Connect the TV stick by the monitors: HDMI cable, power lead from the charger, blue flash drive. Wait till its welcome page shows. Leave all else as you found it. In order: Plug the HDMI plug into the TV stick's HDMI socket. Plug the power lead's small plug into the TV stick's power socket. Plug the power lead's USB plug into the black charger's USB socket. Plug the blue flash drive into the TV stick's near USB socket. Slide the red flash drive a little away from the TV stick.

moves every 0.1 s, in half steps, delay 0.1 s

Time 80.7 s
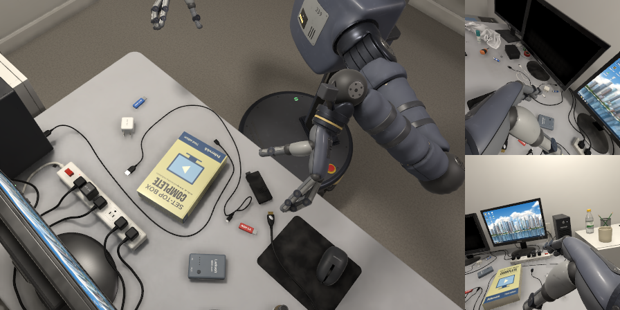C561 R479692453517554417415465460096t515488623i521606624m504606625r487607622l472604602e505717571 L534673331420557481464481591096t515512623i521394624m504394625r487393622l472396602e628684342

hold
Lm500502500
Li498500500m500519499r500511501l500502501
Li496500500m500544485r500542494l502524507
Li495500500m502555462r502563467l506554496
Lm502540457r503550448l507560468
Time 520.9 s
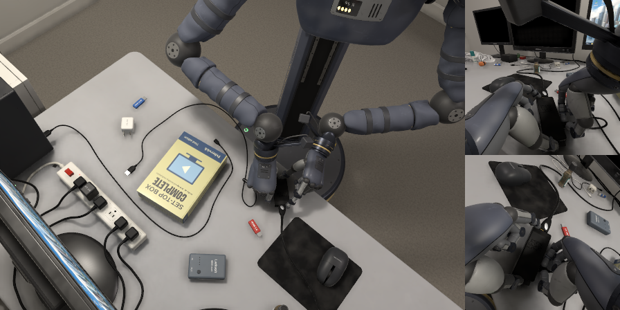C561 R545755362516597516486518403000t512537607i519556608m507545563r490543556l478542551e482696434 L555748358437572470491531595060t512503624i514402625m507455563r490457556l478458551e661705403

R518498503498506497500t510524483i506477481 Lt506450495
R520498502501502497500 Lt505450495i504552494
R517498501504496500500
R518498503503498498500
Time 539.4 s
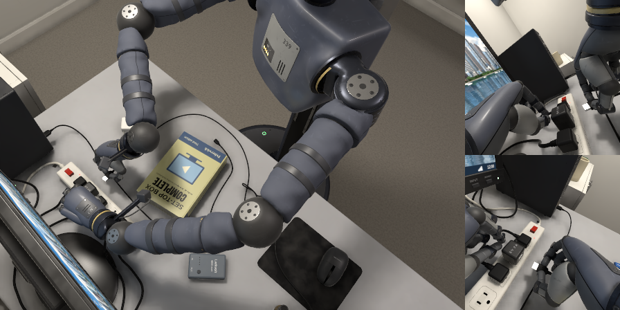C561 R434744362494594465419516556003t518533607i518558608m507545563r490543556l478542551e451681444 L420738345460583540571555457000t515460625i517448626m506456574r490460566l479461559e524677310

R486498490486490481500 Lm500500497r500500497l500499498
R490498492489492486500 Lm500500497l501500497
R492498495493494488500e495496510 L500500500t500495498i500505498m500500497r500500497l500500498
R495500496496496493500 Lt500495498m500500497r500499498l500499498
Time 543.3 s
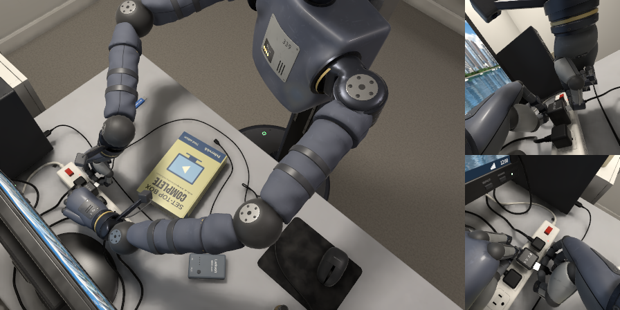C561 R430744358508590458418530549003t518534606i518558608m507545563r490543556l478542551e451682444 L420739345459582539571556457000t513453623i523451625m506456565r490458558l478459553e525677309

R498496497504500507500t501512492i502489494 Lt503501501i495502499m500500501r500500501l501500501
Rt501512492 Lt505503502i497501500m500500502r500501502l501501502
Lt506506502i499498501m500501504r500501504l501501503
Lt506504501i500497501m500501505r500501505l500501504
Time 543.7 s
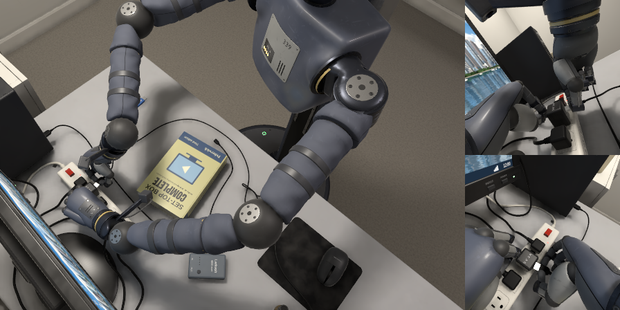C561 R429744357504592461417525550003t519534606i518558608m507545563r490543556l478542551e452681443 L421740346460582539571556457000t508454623i517451625m506456567r490458559l479460554e525677309

Li501498501m500500505r500501504l500501504
Lt506499500i501502500m500500502r500501502l500500501
R503498501t501511493i502490495 Lm500500499r500500499l500500499
R504498502t501510493i502491495 L499500503t505500500i501501500m500500498r500499498
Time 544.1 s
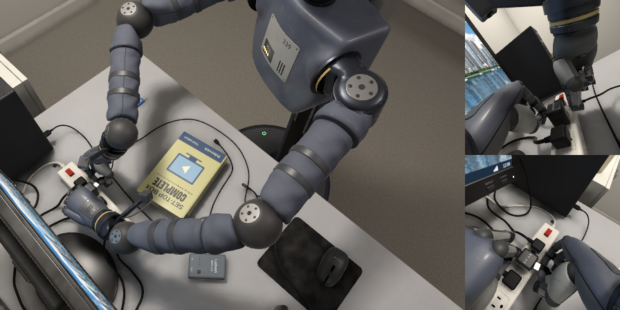C561 R429744357504592461417525550003t519534606i518558608m507545563r490543556l478542551e452681443 L421740345460583539571555457000t509454622i518451625m506456571r490460564l479460558e525677309

R503500505496500493500t501510494i502492496 Lt505503501i501498501m500500499r500500499
R504500507488500481500t500506495i501495498 Lm500500502r500500501l500500501
R503500508482500471500t499504497i500497499e489506535 L501500502t504501500i501500500m500500502
R500500504478498469500 Lt504500500m500500501l501500500
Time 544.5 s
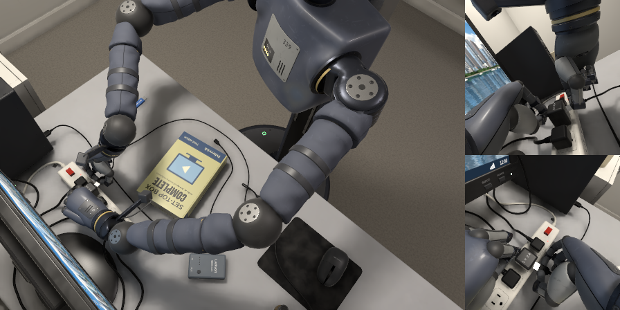C561 R430744358510590457419532549003t519534606i519558608m507545563r490543556l478542551e451682446 L420740345460582540571556457000t509455622i519451625m506457570r490459563l478460557e525677310

R499500503482498476500l500500501 Lm500500499r500500499
Rt499503497m500500501 Li500499500
Rr500500501 Lt503501500
hold
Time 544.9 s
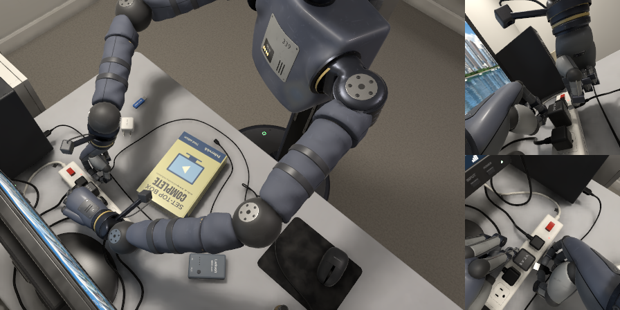C561 R431744358525581447426551543003t519534606i518559608m507545563r490543556l478542551e450684452 L420740345460583540571555457000t510455622i520452625m506456571r490459563l479460557e525677310

Li500498501
Lt503499500i500498501
Lm500500499r500500499l500500499
Lm500500498
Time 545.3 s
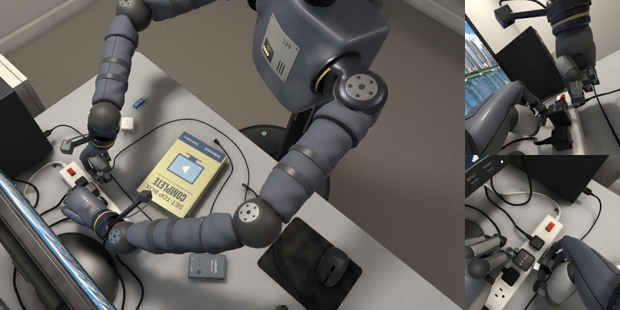C561 R431744358525581447425551543003t519534606i518559608m507545564r490543557l478542552e450684452 L420740345460583539571555457000t509456622i520452625m506457571r490459563l479460557e525677310

Lt503500500r499499498
Li501500500l500499499
hold
R500498500504502502500
R501498497514504508500 Lm500500499
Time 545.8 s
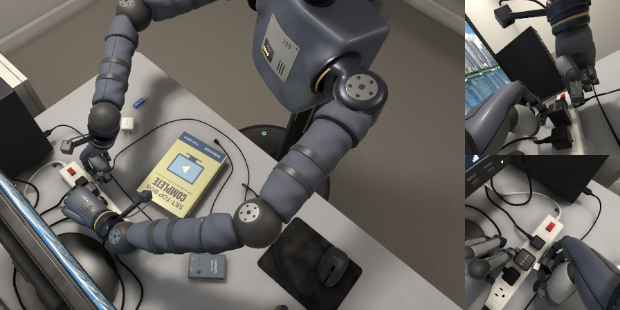C561 R431744358524581447425550543003t519534606i518559609m507545564r490543557l478542552e450684452 L420740345460583540571555457000t510455621i521451625m506457569r490458561l478460555e525677310

R501498497523504514500 Li500499500
R502498496526504519500
R501498497527504521500
R501496497526504519500
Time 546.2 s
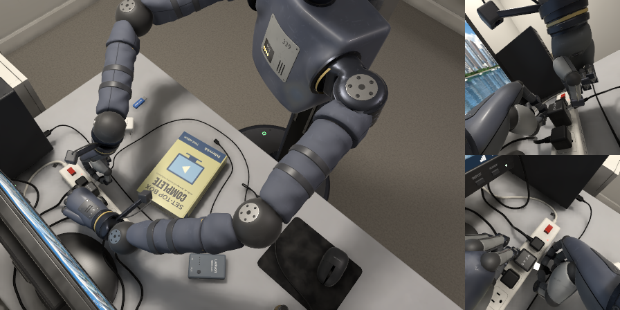C561 R430744358515590459423537552003t519534606i518559609m507545564r490543557l478542552e451681444 L420740345460583540571555457000t510455621i521451625m506456568r490458561l478459555e525677310

R502498496524504516500
R501498497514502510500
hold
hold
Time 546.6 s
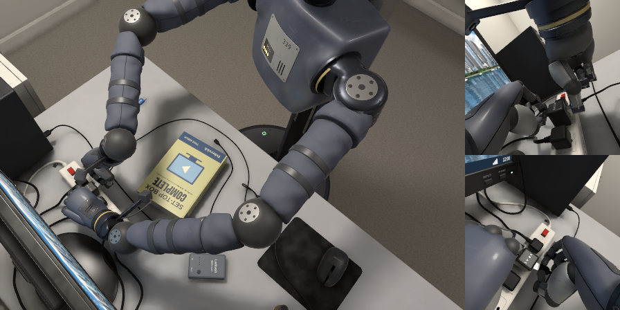C561 R430744358503597474421518558003t519534606i518559609m507545564r490543557l478542552e455679435 L421740345460582540571556457000t510455621i521450625m506457568r490458561l478459555e525677310

hold
hold
hold
hold
R503500501
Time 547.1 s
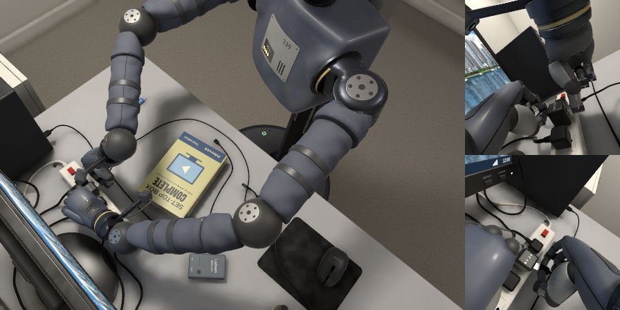C561 R430744358504596474421519558003t519534606i518559609m507545564r490543557l478542552e455679435 L420740345460583540571555457000t510455621i521450625m506457568r490458561l478459555e525677310

R506500501
R504500500
R503500498
Li499501500
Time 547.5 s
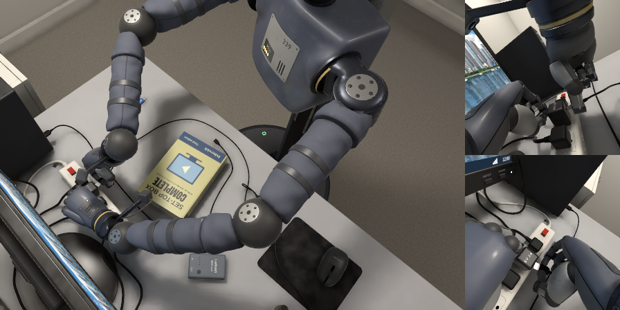C561 R431744358504596474421519558003t519534606i518559609m507545564r490543557l478542552e455680435 L420740345460583540571555457000t510455621i521450625m506457568r490458561l478459555e525677310

hold
Li500501500
hold
hold
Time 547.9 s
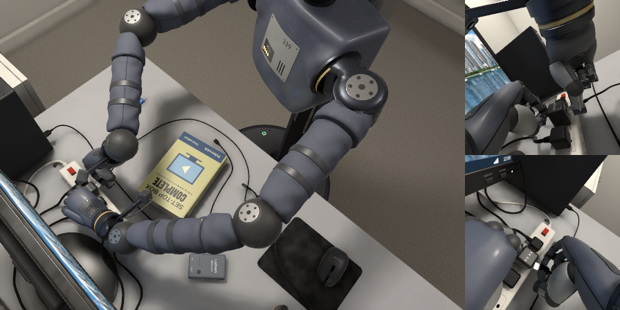C561 R431744358504596474421519558003t519534606i518559609m507545564r490543557l478542552e455680435 L420740345460583540571555457000t510455621i520450625m506457568r490458561l478459555e525677310

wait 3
R499498498
hold
R498498497
R496500498
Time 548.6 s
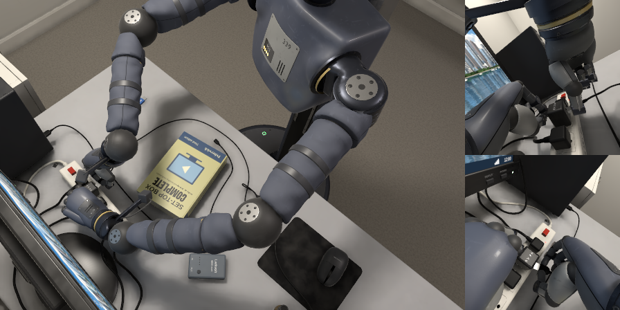C561 R431744357504596474421519558003t519534606i518559609m507545564r490543557l478542552e455680434 L420740345460583540571555457000t510455621i521450625m506457568r490458561l478459555e525677310

R497500499500502500500e500490493
R499500498500504500500e502492492
Rt499503498i501495498
Rt499502498
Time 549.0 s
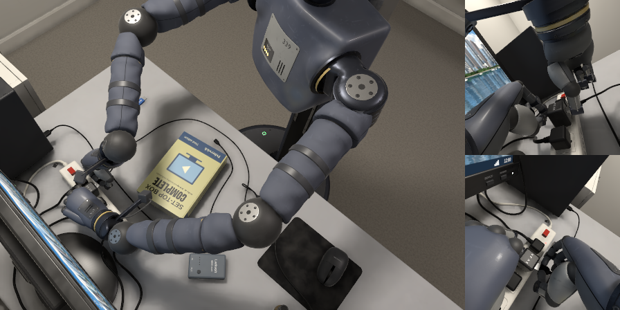C561 R430744357503596474422519559003t518534606i518559609m507545564r490543557l478542552e455678433 L420740345460583539571555457000t510455621i521450625m506457568r490458561l478459555e525677310

hold
hold
hold
R500500500500502500500
R500500500502506503500
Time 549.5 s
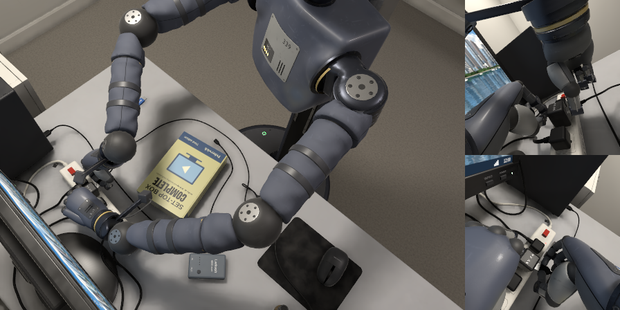C561 R430744357503596474422519560003t518534606i518559609m507545564r490543557l478542552e456679433 L420740345460583539571555457000t510456621i521451625m506457568r490458561l478459555e525677310

R502498499503510505500
R499498498501514497500
R499500498496514490500
R499500498500514496500t500503498
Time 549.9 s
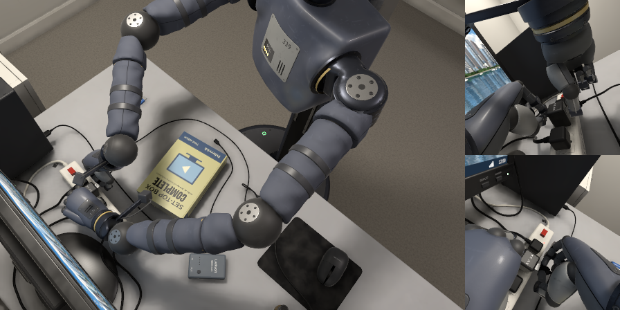C561 R430744357501597474427519566003t517534606i518559609m507545564r490543557l478542552e457679431 L420740345460583539571555457000t510456621i521450625m506457568r490458561l478459555e525677310

R501500497505512504500t500504497i501494497
R501498497504510502500t501505497r500500499
R501500497498506497500i502493496m500500499 L503502505
R499500498t501506496i502492496r500501499l500500499
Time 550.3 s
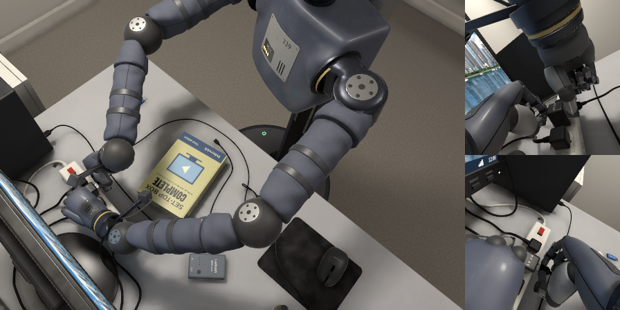C561 R430744356500597475433518572003t517534606i518559608m507545564r490542557l478542552e459679428 L420740345459583539571555457000t510456621i521450625m506457568r490458561l478459555e525677309

Rt501507496i502491496
R497498499499500498500i501491496
hold
hold
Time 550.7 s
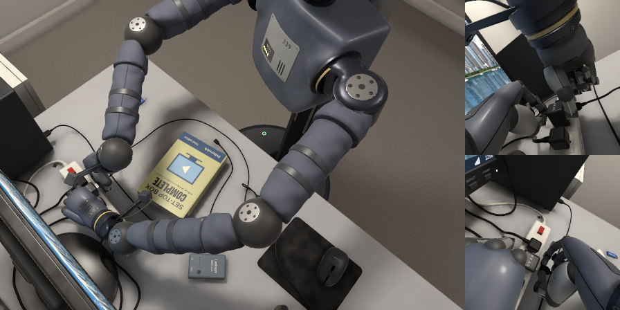C561 R430744356501597474434521572003t517534606i519558608m507545563r490543556l478542551e459679428 L420740345459583539571556457000t510456621i520450625m506457568r490458561l478459555e525677309

hold
hold
R499500498503504505500
R501498497505510508500
R501498497501512502500
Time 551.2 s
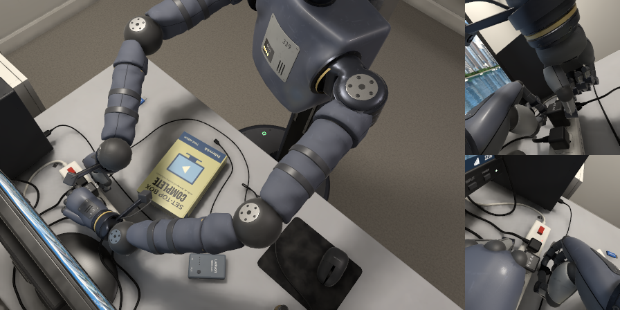C561 R430744356499597475435518574003t517534606i519558608m507545563r490543556l478542551e460680426 L420740345459583539571555457000t510456621i520450626m506457568r490458561l478459555e525677309

R498500497494510494500 L503502505t503499500
R496500498499502498500
R496498500506494506500 L504502507
R496498498
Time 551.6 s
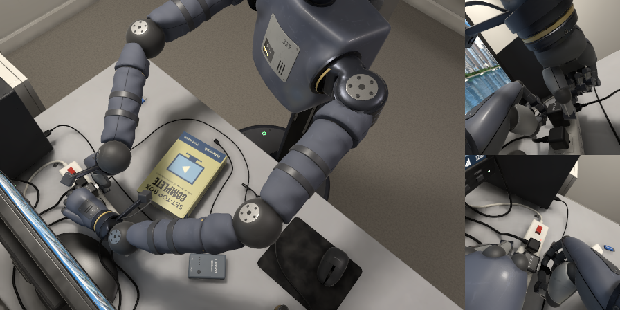C561 R430744356499597475439520577003t517534606i519558608m507545563r490543556l478542551e460680426 L420739345459583539571555457000t511455621i520450626m506457568r490458561l478459555e525677309

R496498498497500499500 L504502507
hold
hold
R497498499500500500500
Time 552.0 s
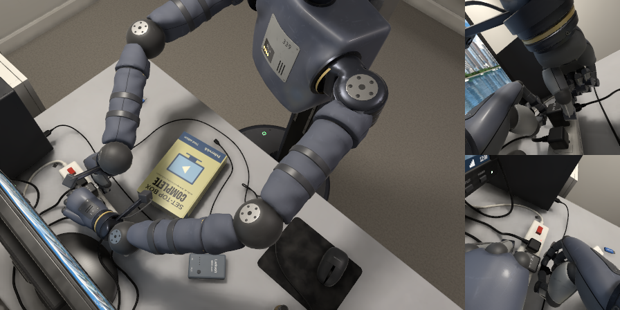C561 R430744356498597475438518576003t517534606i519558609m507545563r490543556l478542551e460680426 L420739345459583539571556457000t511455621i520449626m506457568r490458561l478459555e525677309

hold
hold
hold
R500498500 L501504506
L500504504
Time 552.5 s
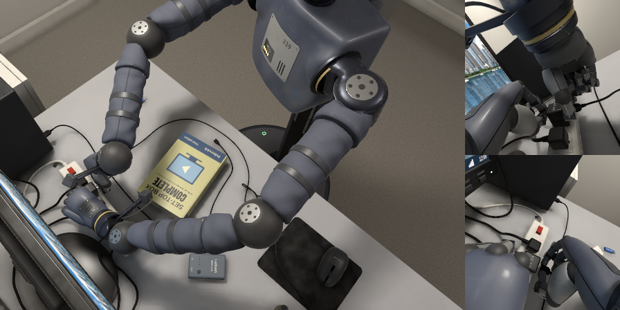C561 R430744356498597475438519576003t517534606i519558609m507545563r490543556l478542551e460680426 L420739345459582539571556457000t511455621i520449626m506457568r490458561l478459555e525677309

R501500502t502506497i501494497
Rt500502499i500498499 L502502503
Rt499499500i500501500
Rt499498500i500502500
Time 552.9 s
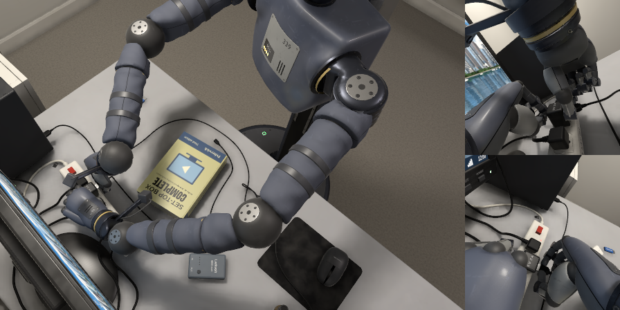C561 R430744356498597475438518576004t517533606i518559609m507545563r490543556l478542551e460680426 L420739345460582539571556457000t511455621i521450626m506457568r490458561l478459555e525677310

Rt500496500i500503500
Rt500495500i500504500
Rt500498500i499505500m500499505r500500503l500499501
Ri499503499m500499506r500498506l501498505
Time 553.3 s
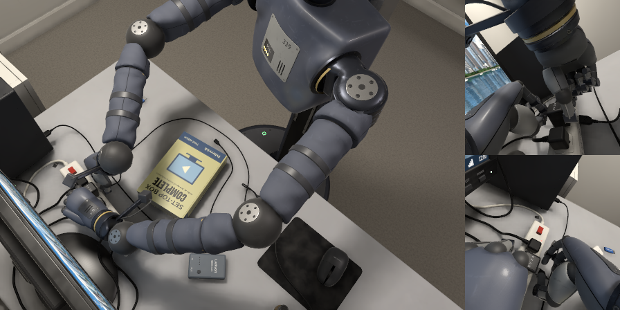C561 R430744356498597475438518576010t517529606i518564609m507544564r490543557l478542551e460680426 L420740345460582540571556457000t511455621i521450626m506457568r490458561l478459555e525677310

Rm500500506r500499504l501499504
Rm500500506r500498505l500500504
Rm500500505r500498503l500499504
Rr500498503
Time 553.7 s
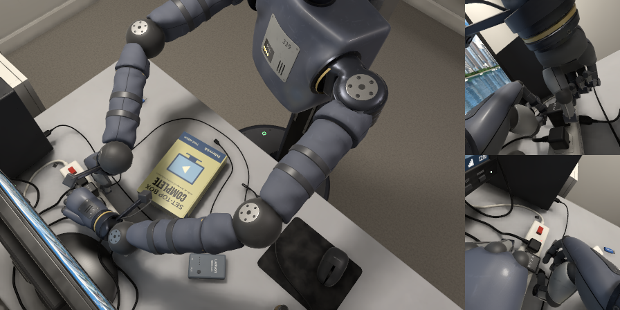C561 R430744356498597475438518576010t517529606i517565608m507544572r490541563l478540557e460680426 L420740345460582540571556457000t511455621i521450626m506457568r490458561l478459555e525677310

Rr500500502l501499503
R502498503t500496500i500504500r500500502
R516490514498502504500t499490500i499509500m499500501
R529484524496502509500
